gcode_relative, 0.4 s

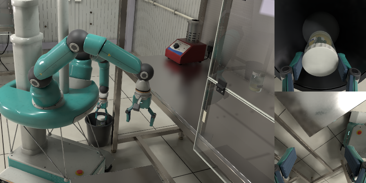R 568 -200 727, 0 0 -100, -99 -14 0, 90. L 18 554 200, 2 -15 -99, -99 -10 0, 63. Camera 911 -1287 1414, -29 86 -43, 93 36 9

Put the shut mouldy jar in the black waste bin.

T2 G91 G1 X1.2 Y-10.5 Z-73.4 A4.3 B0.5 C0.0 S44.9
